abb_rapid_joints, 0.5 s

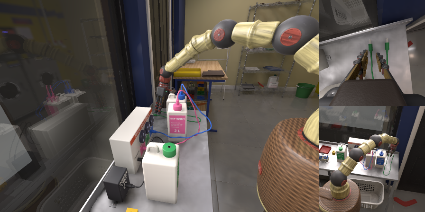R joints 24 56 20 49 15 49 -34, 795 -275 47, 18 14 -97, 2 -99 -14, 28. Torso joints 296. Camera 383 574 539, 39 -81 -44, -91 -41 -5
MoveAbsJ [23.8,55.7,20.4,49.0,15.3,49.2,-33.7], vmax, fine, tool0;
g_MoveTo 27.9;
Set_torso [296.1];

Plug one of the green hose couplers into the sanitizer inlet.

MoveAbsJ [23.4,56.3,20.3,48.5,15.4,48.7,-33.5], vmax, fine, tool0;
